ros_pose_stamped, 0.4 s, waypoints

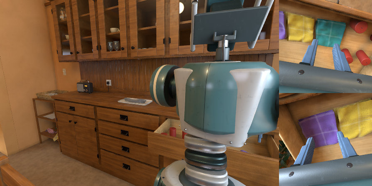R 483 -68 163, 1 0 -100, -23 97 0, 50. L 403 152 251, 0 0 -100, -23 97 0, 33. Base. Camera -512 -141 599, 72 67 -20, 68 -74 -3
right_pose: {position: {x: 0.4834, y: -0.0679, z: 0.1628}, orientation: {x: -0.115, y: 0.993, z: 0.000, w: 0.003}}
right_gripper: {position: 0.0500}
left_pose: {position: {x: 0.4031, y: 0.1515, z: 0.2507}, orientation: {x: -0.115, y: 0.993, z: -0.001, w: 0.000}}
left_gripper: {position: 0.0331}
base: {forward: 0.0000, left: 0.0000, turn_left: 0.000}

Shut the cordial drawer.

right_pose: {position: {x: 0.4592, y: -0.0980, z: 0.1921}, orientation: {x: -0.114, y: 0.993, z: -0.001, w: 0.000}}
left_pose: {position: {x: 0.4030, y: 0.1515, z: 0.2508}, orientation: {x: -0.115, y: 0.993, z: -0.001, w: 0.001}}
base: {forward: -0.0001, left: 0.0002, turn_left: 0.000}
